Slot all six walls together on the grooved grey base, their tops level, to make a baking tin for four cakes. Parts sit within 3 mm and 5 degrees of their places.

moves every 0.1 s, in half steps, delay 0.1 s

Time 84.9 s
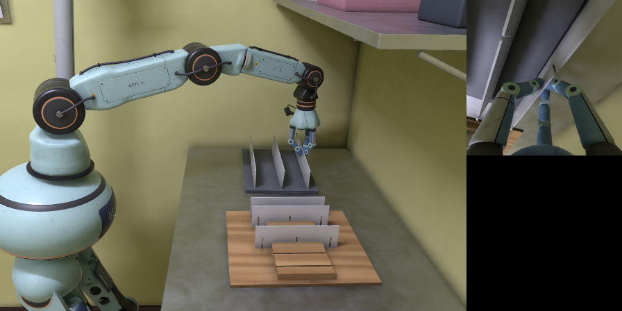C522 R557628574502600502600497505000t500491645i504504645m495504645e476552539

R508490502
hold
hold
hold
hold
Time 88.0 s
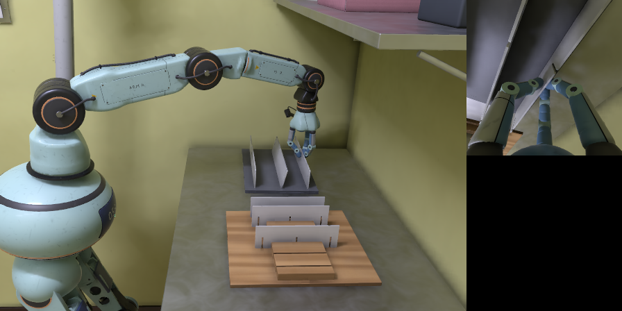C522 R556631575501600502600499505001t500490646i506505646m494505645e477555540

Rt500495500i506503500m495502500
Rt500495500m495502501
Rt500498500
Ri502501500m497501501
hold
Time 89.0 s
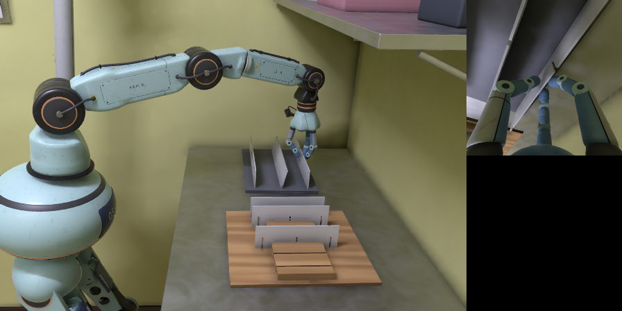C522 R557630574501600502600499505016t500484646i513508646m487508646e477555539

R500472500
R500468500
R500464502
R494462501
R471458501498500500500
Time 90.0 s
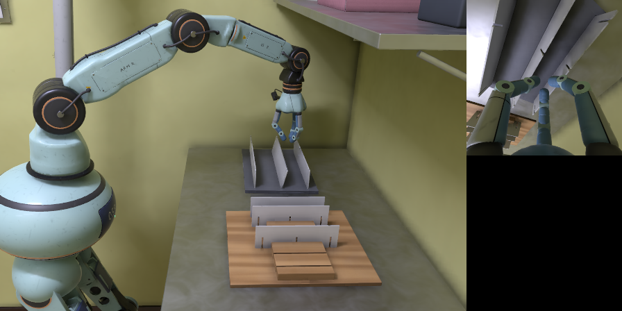C522 R543617574501600500600499503016t500484646i513509646m486508646e467529538

R496518501
R500508500
hold
hold
R500508500t500493500i507503500m494504500
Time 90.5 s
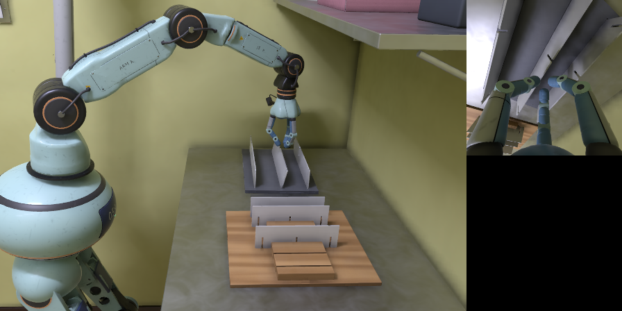C522 R540621574500600500600500503016t500484646i513508646m486508646e467528538

R500518500t500492500m493504500
R500522500
R500522500
R500524500
R500524500
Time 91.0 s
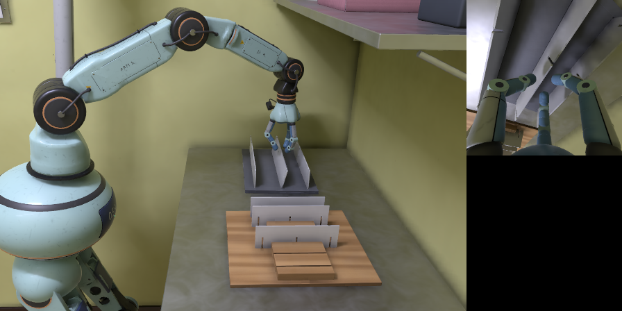C522 R540625574500600500600500503031t500476646i520511646m480511646e467530539

R500522500
R500518500
hold
hold
hold
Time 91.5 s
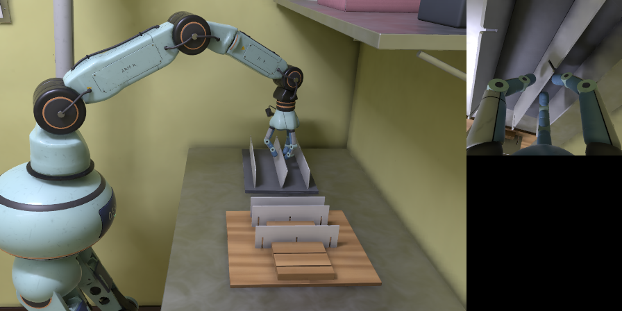C522 R540630574500600500600500503031t500476646i520512646m480512646e469532539

Rt500504500i496498500m504498500
hold
Rt500504500m504498500
R500500498t500504500i496498500m504498500
Rt500504500i496498500m504498500
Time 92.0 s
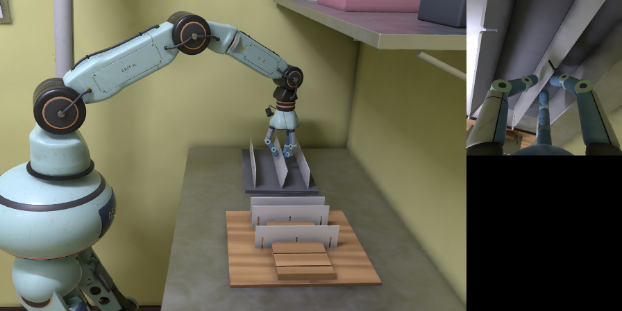C522 R540630574500600500600500503023t500480646i516510646m483510646e468532539

R500500500t500504500i496498500m504498500
Rt500504500i496498500m504497500
Rt500504500i496498500m504497500
Rt500504500i496497500m504497500
Rt500504500i496497500m505498500
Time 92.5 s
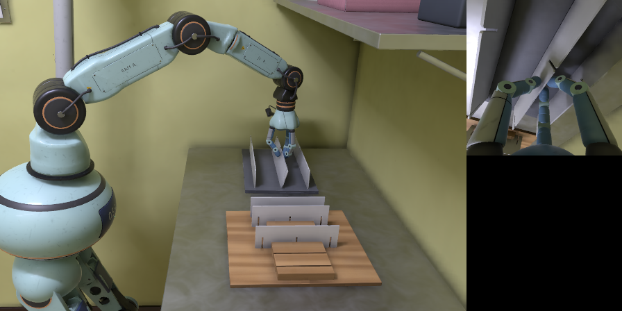C522 R540630574500600500600500503010t500486646i511507646m489506647e468532539

Rt500499500i496497500m505498500
Ri496497500m505497500
Ri495497500m504497500
Rt500513494i486492490m514492490
Rt500524486i473485476m527485475
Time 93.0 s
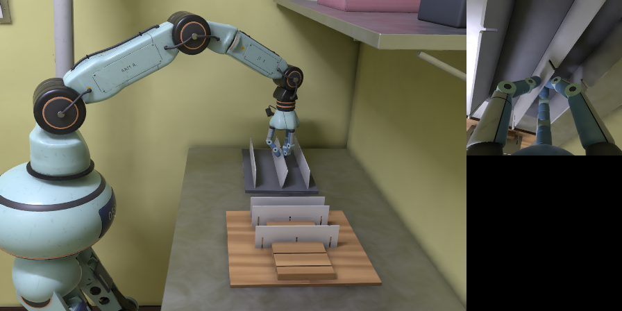C522 R540630574500600500600500503003t500486646i507503648m494503648e468532539

Rt500531479i465481463m535481462
Ri466481465m534481464
R498498500
R496498499
R494498501
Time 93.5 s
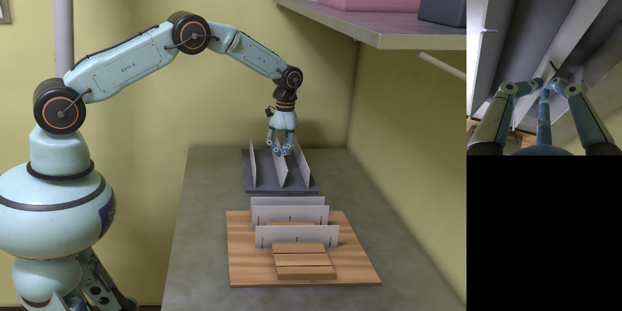C522 R540630574500600500600500503000t500490645i505503646m496503646e468532539

R492500500
R490500500
R492500500m533481465
R492500500
R494498501
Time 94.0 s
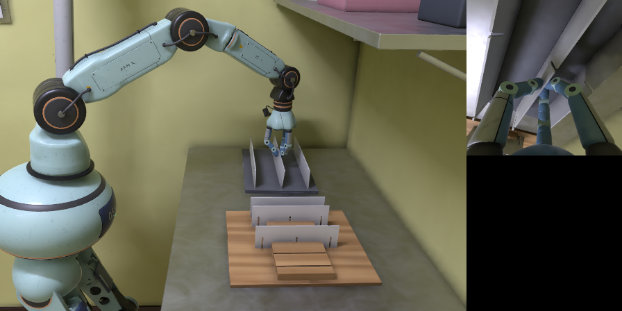C522 R537630574501600500600499503000t500490645i505502645m496502645e467530539

R496498501
hold
R498500500
hold
hold
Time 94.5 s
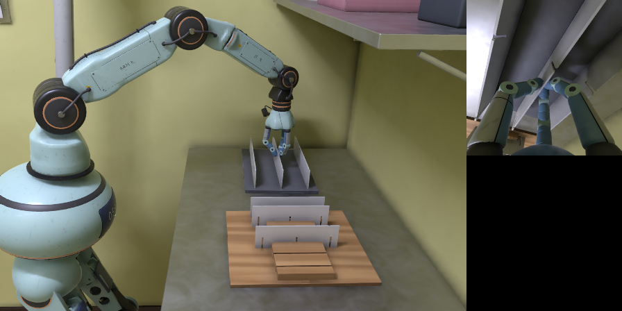C522 R537630574501600500600499503000t500490645i505502645m496502645e467529539

R500500498t500522486i473485476m527485476
Rt500508496i490494493m510494493
R500500498t500499500i501500500m499500500
Rt500497500i502501500m498501500
Rt500496500i503502500m497502500
Rt500498499
hold
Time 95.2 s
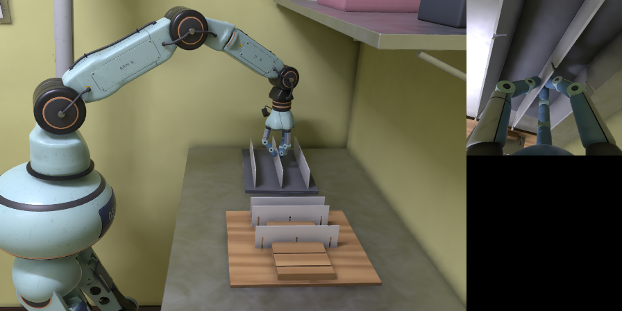C522 R537630574500600500600500503006t500485646i508504646m492504646e467529539

Rt500501500i504503500m495503500
Rt500501501i504503500
Rt500500502i504503501m496503501
Rt500499501m497502501
R500496500
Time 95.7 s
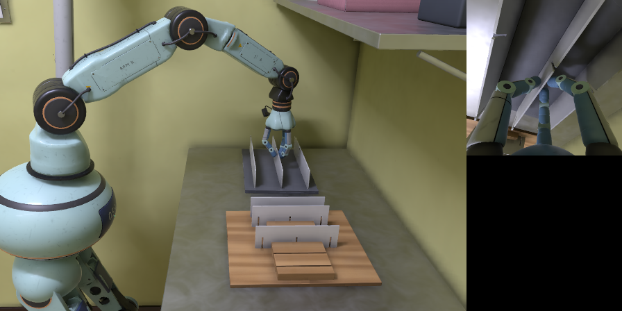C522 R537630574500600500600500503014t500485646i513507646m488507646e467529539

R500492500
R500486500
R500480500
R500474500
R500470500
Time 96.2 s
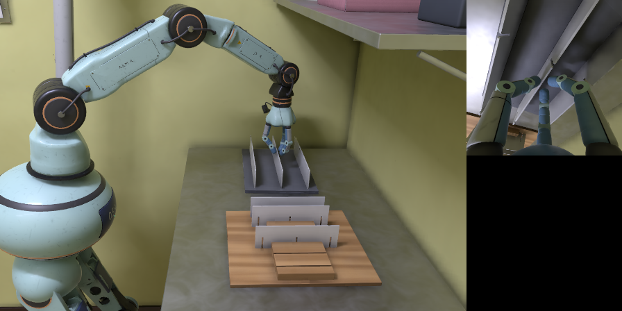C522 R537626574500600500600500503016t500484646i513508647m486508647e466527538

R501466496500502502500
R500464490500504502500
R503464464502516500500
R506466434504528499500
R507474405504540499500
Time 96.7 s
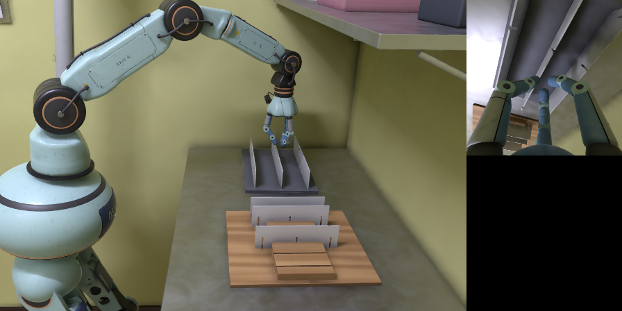C522 R538617566500600501600500491016t500484646i513508647m486508647e464521533

R507486386504548499500
R510494377506552499500
R510498377507552498500
R510500377505552497500
R510500377503554497500
